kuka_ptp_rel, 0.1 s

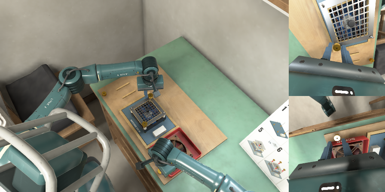R joints 90 51 -96 136 -94 86 -69, 303 -159 875, 0 0 -100, 42 91 0, 31. L joints 93 9 -93 60 -87 89 -94, 565 40 911, 1 0 -100, -57 82 -1, 29. Torso joints 332. Base. Camera 39 -272 1854, 45 30 -84, 51 -86 -3

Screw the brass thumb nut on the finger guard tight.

L: PTP_REL {A1 -0.03, A2 0.11, A3 -0.07, A4 0.24, A5 0.08, A6 -0.21, A7 12.99}
